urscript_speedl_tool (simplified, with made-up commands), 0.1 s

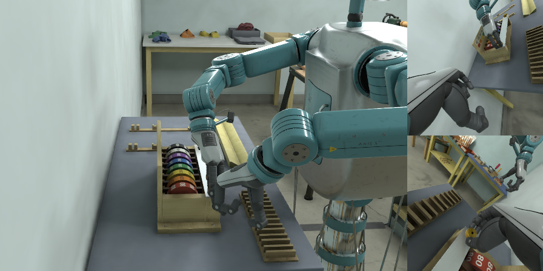R 35 495 1012, 0 100 0, 21 0 -98, 18, tips 14 31 124, 24 65 125, 6 63 125. L 72 427 730, 0 100 0, 78 0 -62, 30, tips 16 -15 107, 16 -78 108, 6 -44 74. Base. Camera 601, 1 34 94, 100 -3 0

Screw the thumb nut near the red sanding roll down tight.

right: speedl(in_tool([0.000, 0.000, 0.000, 0.01, 0.02, 1.40]), a=5)
right: rq_move(247)
right: set_thumb([0.003, 0.030, -0.019])
right: set_index([-0.001, -0.018, -0.001])
right: set_middle([0.002, -0.010, -0.010])
left: speedl(in_tool([0.000, 0.000, 0.000, 0.00, 0.00, 0.00]), a=5)
left: rq_move(176)
left: set_thumb([0.000, 0.000, 0.000])
left: set_index([0.000, 0.000, 0.000])
left: set_middle([0.000, 0.000, 0.000])
set_base([0.000, 0.000, 0.00])
